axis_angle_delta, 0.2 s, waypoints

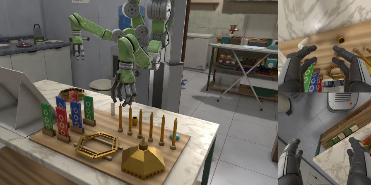R 451 -284 1001, 0 0 -100, 0 100 0, 126, tips 18 -74 147, 18 74 147, -18 74 147, -18 -74 147. L 392 454 933, 11 4 -99, -35 94 -1, 43, tips 19 29 147, 18 -29 147, -18 -30 147, -18 29 147. Base. Camera 716 1288 1315, -41 -84 -35, -90 43 3

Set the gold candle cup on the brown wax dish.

right position: 0.0 0.0 0.0; rotation: -0.99 0.13 0.02 0.1
left position: -1.8 4.6 -0.6; rotation: 0.65 -0.70 0.30 1.3; gripper: 4.2; thumb: 0.0 0.0 0.0; index: 0.0 0.0 0.0; middle: 0.0 0.0 0.0; ring: 0.0 0.0 0.0
base: 0.0 0.0 0.0
